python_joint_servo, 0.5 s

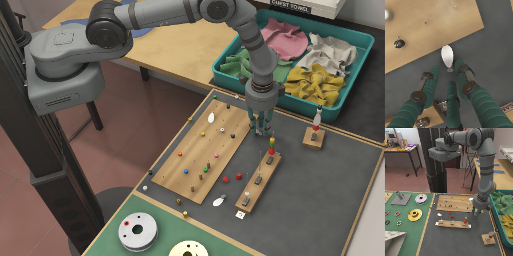R joints 15 4 72 85 -6 26 7, 596 -168 839, 0 0 -100, 53 85 0, 29. Torso joints 905. Base. Camera 185 -996 1908, 14 64 -75, 95 -31 -9
arm.servo_j([0.257, 0.065, 1.265, 1.487, -0.111, 0.450, 0.119])
arm.gripper.move(0.029)
torso.move(0.905)
base.move(0.000, 0.000, 0.000)

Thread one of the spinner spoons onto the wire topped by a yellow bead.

arm.servo_j([0.254, 0.062, 1.269, 1.478, -0.114, 0.459, 0.123])
